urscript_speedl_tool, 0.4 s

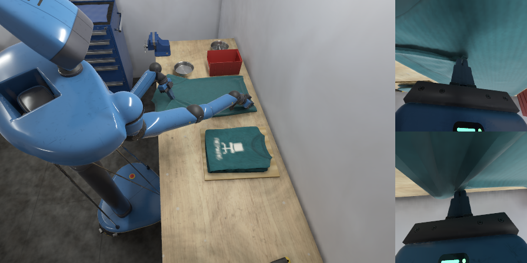R 386 1080 1014, 65 65 39, -51 0 86, 3. L -139 1074 1052, 42 89 -20, 41 1 91, 2. Base. Camera 1991, 2 81 58, 100 -3 0

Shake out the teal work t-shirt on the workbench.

speedl(in_tool([0.002, -0.001, 0.000, 0.00, 0.00, 0.00]), a=5) # right
rq_move(240) # right
speedl(in_tool([0.008, 0.006, 0.004, 0.01, 0.02, 0.02]), a=5) # left
rq_move(248) # left
set_base([0.000, 0.000, 0.000])
